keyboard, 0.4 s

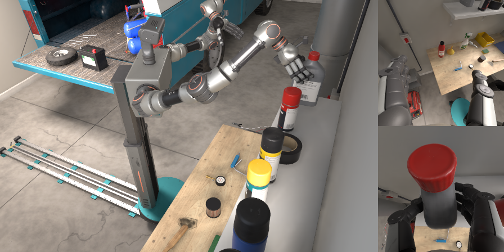R 435 611 1026, 68 68 -29, -40 1 -92, 51, tips 0 -36 145, 23 32 146, 0 33 146, -23 32 146. L 200 692 1576, 53 56 -64, -77 0 -64, 126, tips 0 76 145, 23 -74 146, 0 -74 147, -23 -74 147. Base. Camera 2193, -4 64 77, 100 6 0

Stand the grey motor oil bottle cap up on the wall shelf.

R> d15 f20 s29 e2 x15
